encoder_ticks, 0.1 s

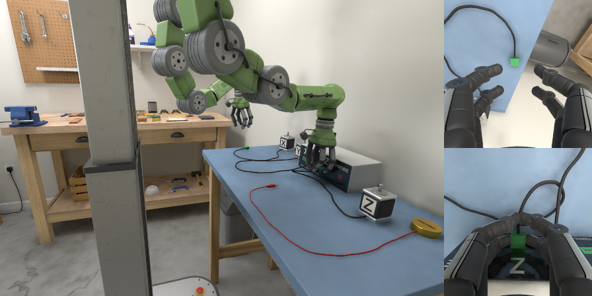R joints -17 13 41 36 142 113 69, 544 -55 51, -5 -3 -100, -3 100 -3, 0, tips 18 -2 146, 18 7 147, -18 16 145, -18 -17 145. L joints 29 -10 31 98 125 141 23, 423 387 136, 14 8 -99, -29 96 3, 43, tips 18 30 146, 18 -30 146, -18 -30 147, -18 30 147. Torso joints 841. Base. Camera -14 -683 350, 28 92 -29, 96 -29 2
1850,2192,2510,2459,3665,3336,2829,0,18,-2,146,18,7,147,-18,16,145,-18,-17,145,2376,1936,2400,3163,3470,3656,2310,43,18,30,146,18,-30,146,-18,-30,147,-18,30,147,841,0,0,2048

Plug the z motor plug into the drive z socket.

1855,2233,2481,2438,3673,3318,2834,0,18,42,105,18,-49,84,-18,-39,94,-18,39,93,2374,1942,2398,3157,3470,3654,2314,44,18,30,146,18,-29,146,-18,-30,147,-18,31,147,841,0,0,2048
